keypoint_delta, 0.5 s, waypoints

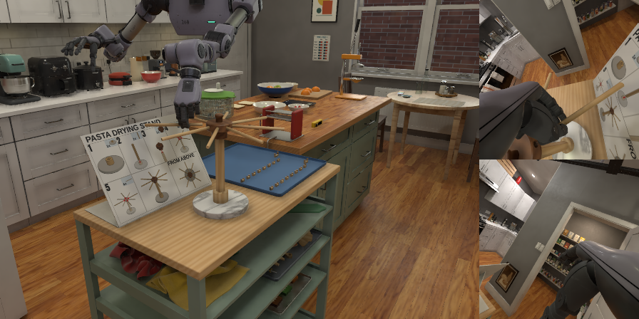R -596 141 1495, -3 78 -62, -24 -61 -75, 96, tips 15 -12 123, 26 105 124, 5 106 125, -16 106 122, -40 102 103. L -173 301 1170, 2 97 22, 13 -22 97, 5, tips 15 -36 124, 21 -56 126, 5 -56 125, -12 -42 56, -28 -40 52. Base. Camera 592, 0 34 94, 100 0 0

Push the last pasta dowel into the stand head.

R500500500t500500500i500500500r500500500 L525500499484501495486498503t502483494i499512496m500506497r500500500l500500500 B500500500
